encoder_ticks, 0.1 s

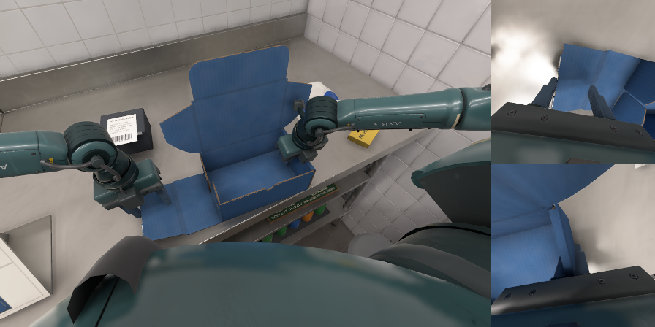R joints 66 71 -91 118 -124 64 -122, 419 -308 19, 29 -1 -96, -3 -100 0, 9. L joints 94 26 -116 104 -90 58 -104, 413 60 42, 0 -13 -99, -2 -99 13, 60. Torso joints 484. Base. Head -24 51. Camera 98 -30 506, 57 -26 -78, -41 -91 0
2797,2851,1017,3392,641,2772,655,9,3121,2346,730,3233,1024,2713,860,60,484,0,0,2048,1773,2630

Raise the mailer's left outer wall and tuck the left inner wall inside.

2783,2844,1008,3391,602,2759,678,0,3158,2343,765,3247,1069,2730,869,57,487,0,0,2048,1773,2630
